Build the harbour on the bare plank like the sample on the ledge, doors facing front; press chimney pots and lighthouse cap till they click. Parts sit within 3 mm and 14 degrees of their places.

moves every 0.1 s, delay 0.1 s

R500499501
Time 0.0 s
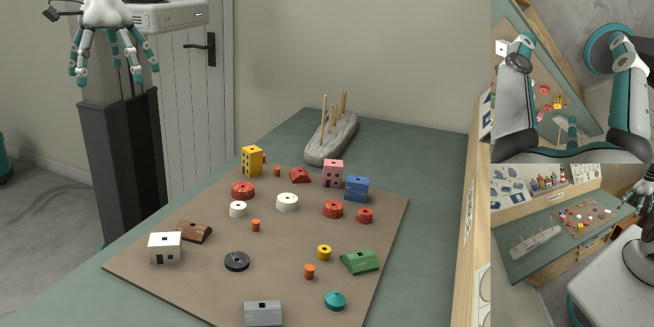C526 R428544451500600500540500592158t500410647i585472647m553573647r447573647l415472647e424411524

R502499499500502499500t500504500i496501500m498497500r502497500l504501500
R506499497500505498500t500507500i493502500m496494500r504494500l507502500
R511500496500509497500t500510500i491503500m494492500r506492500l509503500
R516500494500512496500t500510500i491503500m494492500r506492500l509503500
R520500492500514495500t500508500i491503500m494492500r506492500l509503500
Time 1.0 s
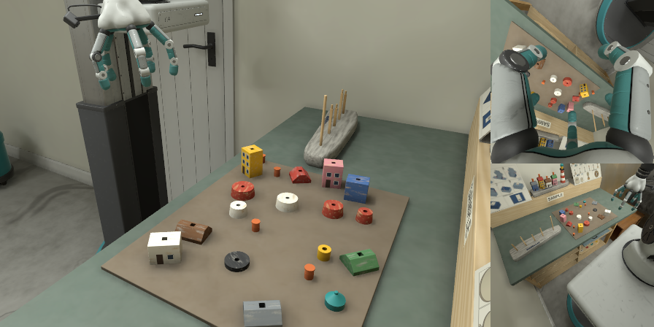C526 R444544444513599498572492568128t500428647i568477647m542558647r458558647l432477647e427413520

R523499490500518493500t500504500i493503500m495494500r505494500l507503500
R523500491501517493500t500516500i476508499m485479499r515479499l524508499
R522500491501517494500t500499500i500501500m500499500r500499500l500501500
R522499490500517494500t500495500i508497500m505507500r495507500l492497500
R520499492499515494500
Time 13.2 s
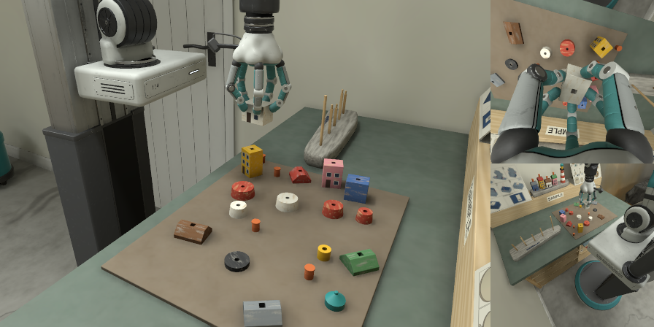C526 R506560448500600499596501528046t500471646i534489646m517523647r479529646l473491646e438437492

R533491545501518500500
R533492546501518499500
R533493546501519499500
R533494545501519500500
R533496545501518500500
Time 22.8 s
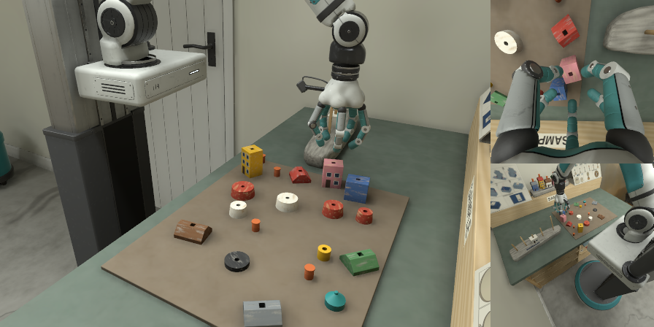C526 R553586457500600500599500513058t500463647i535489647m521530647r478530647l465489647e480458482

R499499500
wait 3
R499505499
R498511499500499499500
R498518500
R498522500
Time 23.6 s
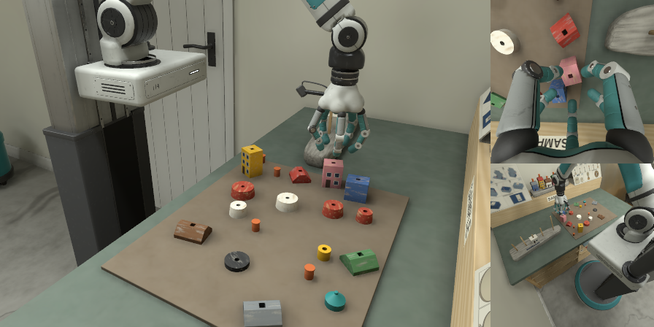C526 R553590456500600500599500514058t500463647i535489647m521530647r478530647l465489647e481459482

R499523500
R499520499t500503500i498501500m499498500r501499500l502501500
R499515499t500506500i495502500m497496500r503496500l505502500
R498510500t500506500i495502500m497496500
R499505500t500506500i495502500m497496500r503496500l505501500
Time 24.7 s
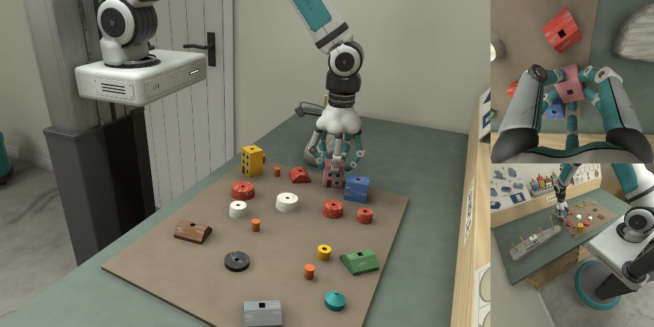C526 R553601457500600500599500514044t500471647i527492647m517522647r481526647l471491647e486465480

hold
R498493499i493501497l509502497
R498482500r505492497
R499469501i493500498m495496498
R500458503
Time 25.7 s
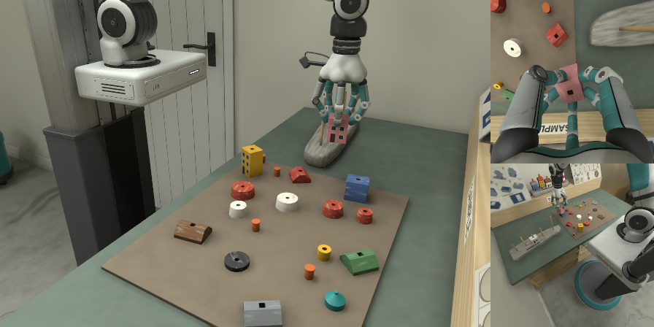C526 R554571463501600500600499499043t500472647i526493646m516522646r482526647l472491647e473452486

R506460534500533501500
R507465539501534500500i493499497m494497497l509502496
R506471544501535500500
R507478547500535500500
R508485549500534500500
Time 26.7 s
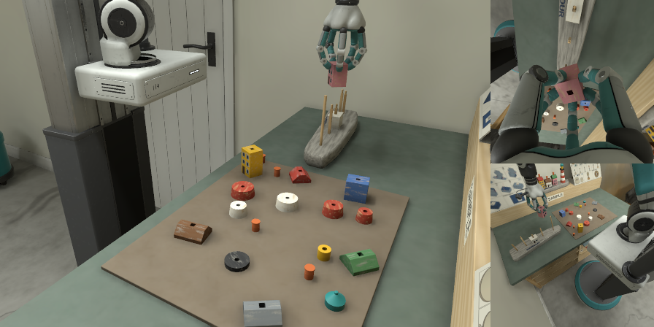C526 R563552511500600499531499405043t500472647i526492646m516522646r482526647l472491647e470448504

R503527527501527500500
R502524516500521499500
R500518508500514499500
R499512503501509499500
R499506501501505500500
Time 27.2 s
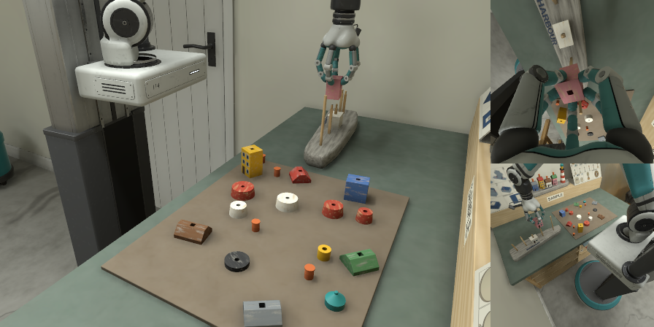C526 R565565522499600500492500400043t500472647i526492646m516522646r482526647l472491647e477453509

R499503500500502500500
hold
hold
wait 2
Ri495498498m495499499r504491496
hold
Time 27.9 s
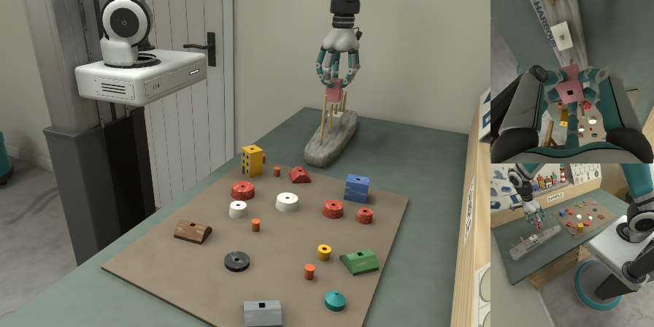C526 R565567522500600500488500401043t500472647i526492646m516522646r482526647l472491647e477454509

hold
R498501499501501500500
R498504498501501501500
R498507498
R499509499
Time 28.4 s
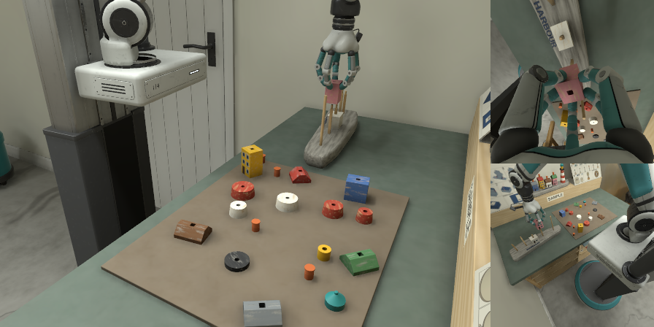C526 R565568522499600501488501401043t500472647i526492646m516522646r482526646l472491647e478454509

R499512499
R499515499
R498520499
R498523500
R498526500
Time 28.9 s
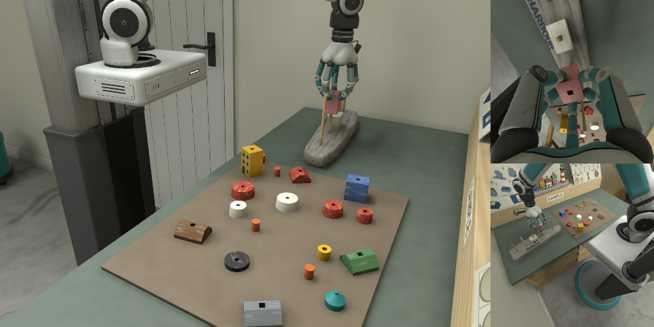C526 R565577522498600501488501401043t500472647i526492646m516522646r482526646l472491647e481457509

R499527500
R499525499
R499521499
R498516499
R498511500
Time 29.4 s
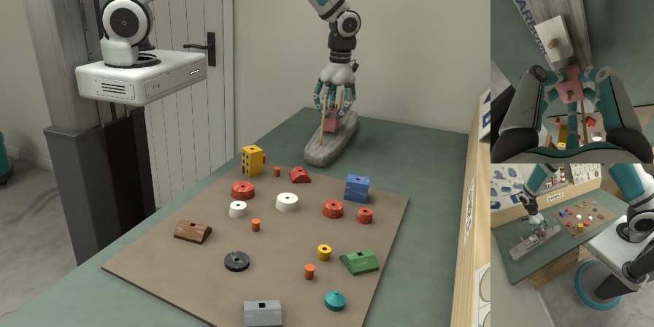C526 R565590522498600501488501401043t500472647i526492646m516522646r482526646l472491647e487463510

R499506500
R499503500
hold
hold
Ri495498499l510503496
R499499499
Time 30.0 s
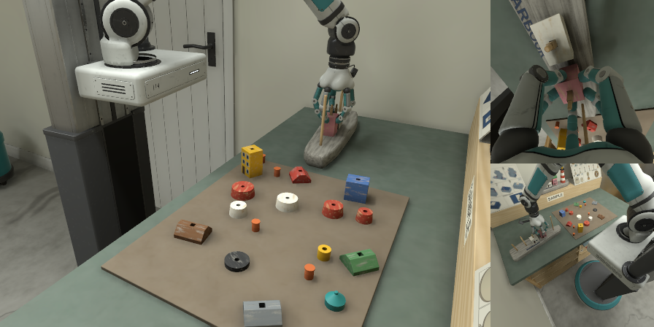C526 R565593522499600501488501401043t500472647i526492646m516522646r482526646l472491647e489464511

Rt500506498i496498499m496499499r503493498l507502497
R499500499t500502499i499499499m499500499r501498499l502501499
Rt500499500i500500499m500501500r500501500l499500500
Ri501500500
Rt500499500m501501500r499500500
Rt500499500i502499500m501501500r499500500l499500500
Rt500497500i503498500m502503500r498502500l497499500
Rt500494499i506498500m503505500r496505499l495498499
Rt500495499i505498500r497504499
Rr499501500l498499500
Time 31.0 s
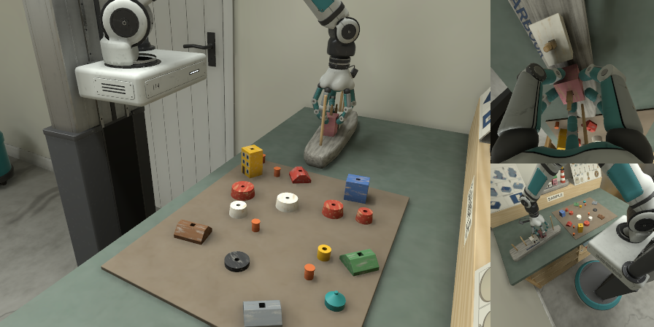C526 R565594522499600501488501401052t500467647i530491646m519526646r479529647l468490647e489465511

Rt500499500
Rt500501500r501498500
Rr501498500l501500500
R499498500
R498490500
R498479500
R499467499
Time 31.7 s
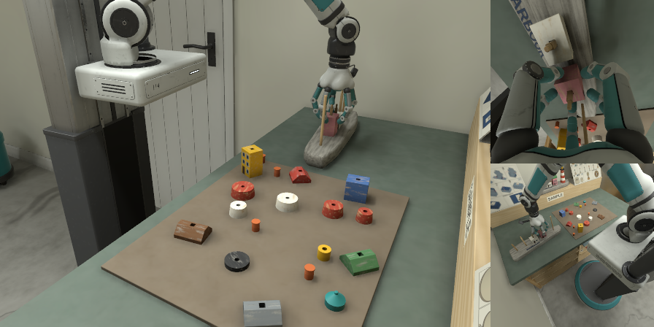C526 R565593522498600501488501401055t500465646i533490646m520528646r479529646l466489647e489464511

R499459497t500498500i502499500m502502500r499501500l498499500
R499453491t500496500i504498500m503503500r498503500l497499500
R498451483500499500500
R499455471500495500500
R499463460500491500500
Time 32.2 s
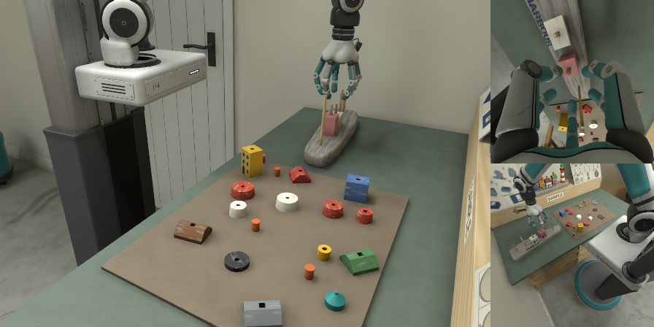C526 R565571518499600501488501401061t500461646i536488646m523531646r477531646l464488647e479455508

R498475452500487500500
R498484448500483500500
R497492446500482500500
R498498445500482500500
R498504445500482499500
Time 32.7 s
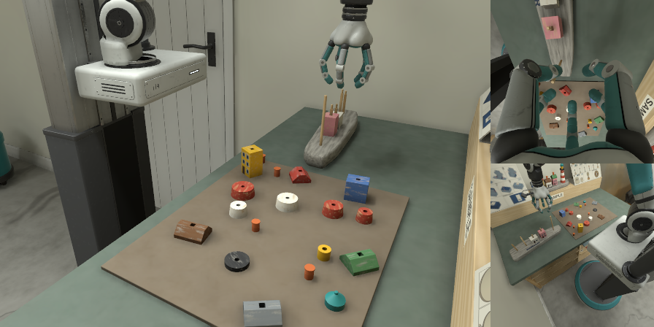C526 R565559494499600501513501401063t500461646i537488646m523531646r477532646l463488647e474451498

R498509445499482499500
R497513446499482499500
R497517448499482500500
R498521450499482500500
R498524452500482499500
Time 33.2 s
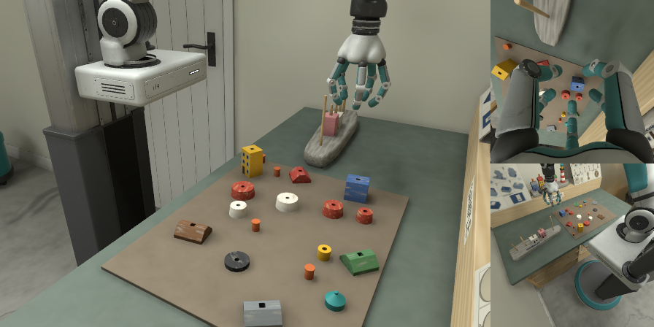C526 R564565465499600501545501411063t500461646i537488646m523531646r477532646l463488647e477454487

R498529455500482499500
R498531459499483499500
R498532468499485500500
R498529478499488500500
R498523487499491499500
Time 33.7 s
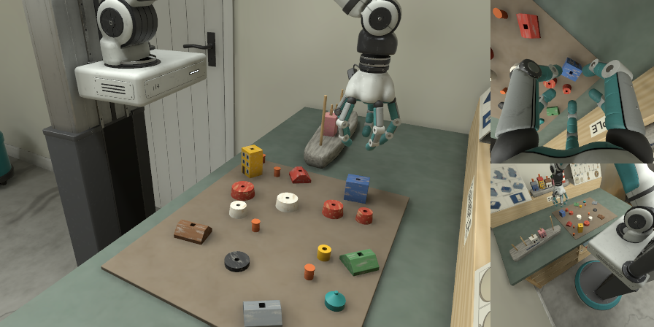C526 R564581443500600501571501429063t500461646i537488646m523531646r477532646l463488647e484464476

R498515493500494499500
R498509497500497500500
R499505499500498500500
hold
hold
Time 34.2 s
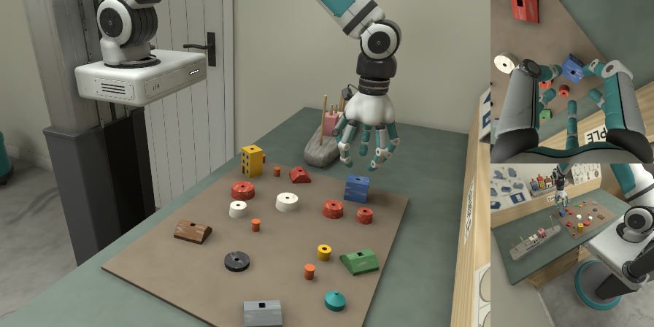C526 R564589439500600500578500437063t500461646i537488646m523531646r477532646l463488647e487469473

hold
R499505500
R499512500
R498519501
R498522501500500499500
R498523500
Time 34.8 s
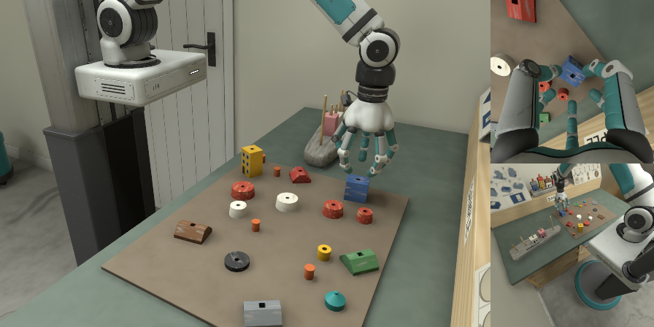C526 R564594439500600500578500437063t500461646i537488646m523531646r477532646l463488647e489471472

R499521500t500501500m499499500r501499500l502501500
R499516500t500505500i496501500m497497500r502496500l505502500
R499510500
R499504499t500505500m497497500r503496500l505502500
Rt500505500i496501500m498497500r503497500l505502500
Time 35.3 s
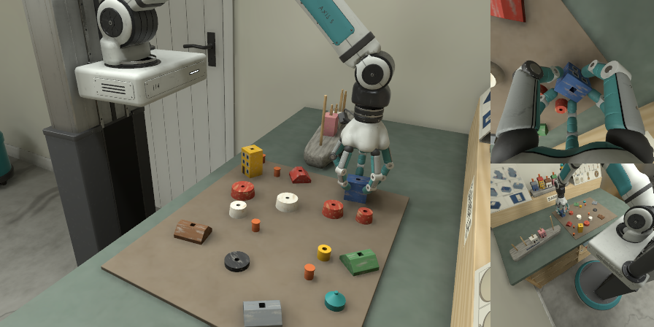C526 R564604439500600500578500437056t500465646i535488646m521529646r478529646l467489647e492476471

Rt500505500m498497500r503497500l505501500
Rt500499500i496501500m501500500r503496500l505501500
Ri496502501l501500500
Rr503496500
R499498500i496502500r503496500
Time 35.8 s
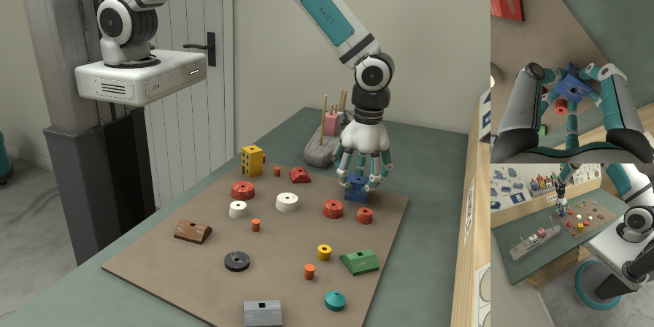C526 R564604439501600500578500437050t500467647i530490646m521528647r482524646l472491647e492476471

R499488501t500502499i498501499m499499499r501499499l503501499
R499477504t500505498i493502497m496495498r503495497l508502497
R501468515500499500500t500506498i492503496m495494497r504494496l509503496
R504466528500497500500m495494498l507502497
R507466539500494500500m496494498r505496498
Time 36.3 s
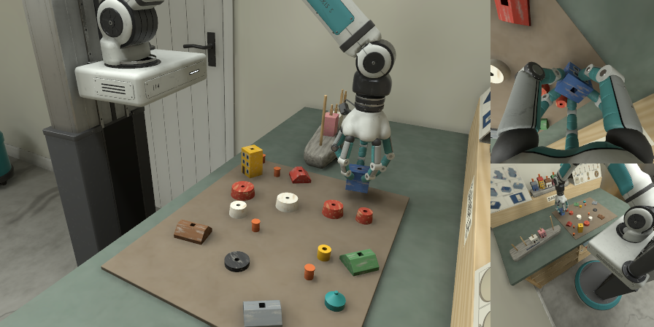C526 R564596442501600500578500438046t500468646i528491647m520527646r483522646l474492646e489471473

R507469545500490500500i492502497r505497498
R508472549500485500500
R508474551500482500500
R508476551500481500500
R508478551501481501500
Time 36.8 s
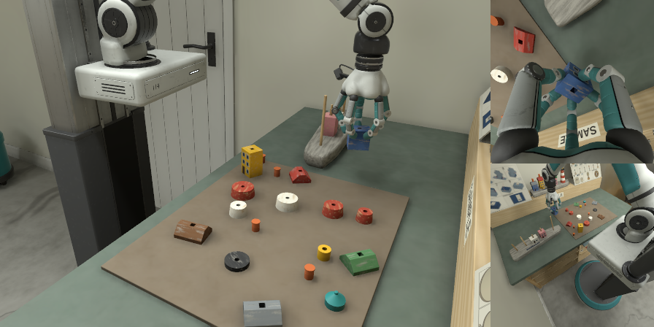C526 R569581466501600499590499456046t500468646i528491646m520527646r483521646l474493646e485462486

R509480552501481501500
R509481553500481500500r505498499l507500498
R508483554500482500500
R508484554501482500500
R509485554501481500500
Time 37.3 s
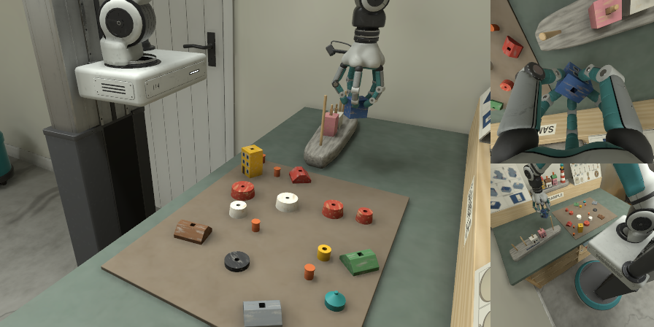C526 R574571494500600499599500489046t500468646i528491646m520527646r484522646l474493646e484459499

R509486554501481500500
R509488554501481500500
R509489554501481500500
R509490555500481500500
R508492556500481500500i493503497m496494498r505498498l507499498
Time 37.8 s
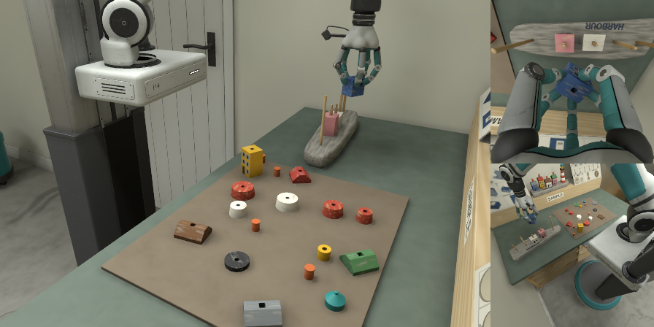C526 R579564523500600500597500524046t500468646i528491646m520527646r484522646l474493646e486461510

R508495556501482499500
R509498555501482499500
R509502554501481500500
R508506552500482500500
R506512545500484500500
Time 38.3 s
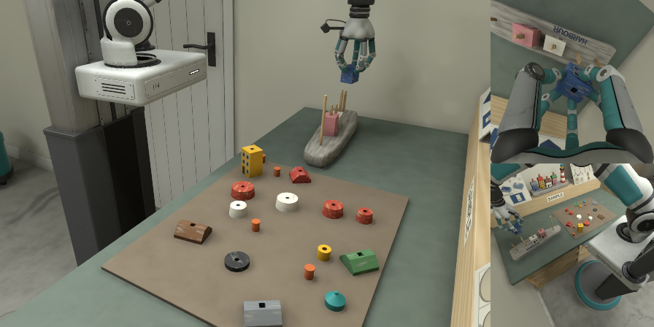C526 R585563553500600500583500556046t500468646i529491646m520527646r484522646l475492646e491471523

R505516535501487500500
R503516522501490500500
R501513511501493499500
R499508505501496499500
R499504502
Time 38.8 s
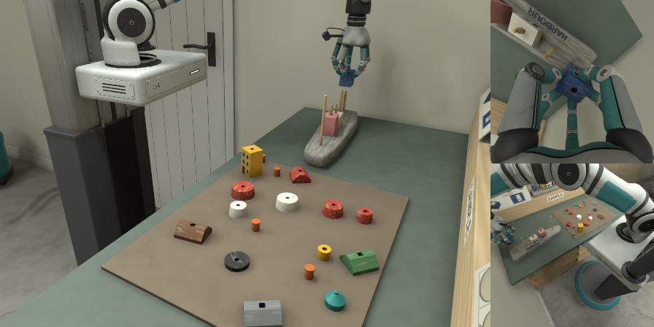C526 R588571570499600500569501573046t500468646i529491646m520527646r484522646l475492646e496483532

R499501500500499500500
Ri492503497m495493498r505499499l506498498
hold
hold
hold
